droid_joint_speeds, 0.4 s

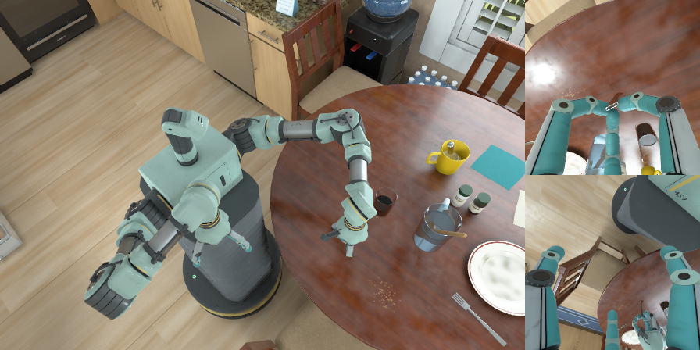R joints 132 32 -79 110 -92 133 129, 310 -123 1273, 0 0 -100, 0 100 0, 142, tips 0 -82 147, 71 41 147, -71 41 147. L joints 113 33 -104 88 -104 107 -157, 537 183 1082, 0 -2 -100, -100 -7 0, 6, tips 0 16 133, 7 -8 131, -6 -3 129. Torso joints 369. Camera 720 -264 2221, -42 33 -84, 71 70 -8

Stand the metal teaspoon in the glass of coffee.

[0.00, 0.00, 0.00, 0.00, 0.00, 0.00, 0.00, 0.00, 0.000, 0.000, 0.000, 0.000, 0.000, 0.000, 0.000, 0.000, 0.000, 0.19, 0.38, -0.01, -0.14, 0.07, 0.16, 0.05, 1.00, 0.000, 0.000, 0.000, 0.000, 0.000, 0.000, 0.000, 0.000, 0.000, 0.000]
